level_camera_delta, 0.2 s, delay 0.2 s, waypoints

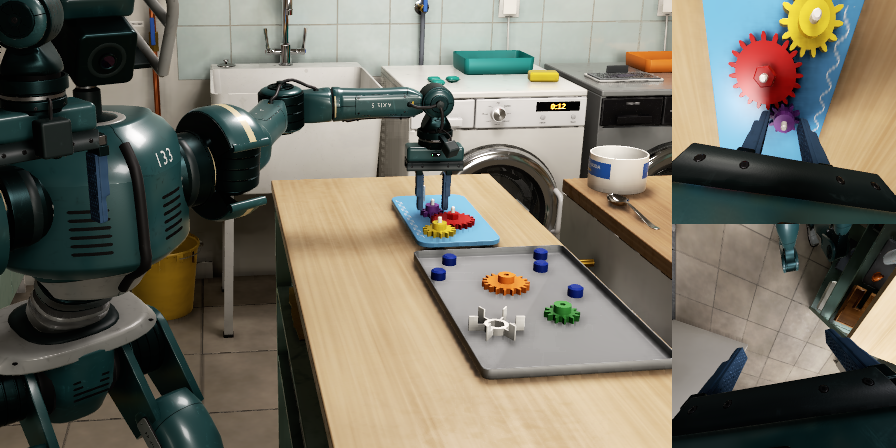R -296 309 914, 0 100 0, 74 0 68, 110. L 196 564 1797, 0 100 0, -100 0 -4, 39. Base. Camera 603, 0 32 95, 100 0 0

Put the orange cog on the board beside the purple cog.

R500500500 L500470500500502500500 B500500500
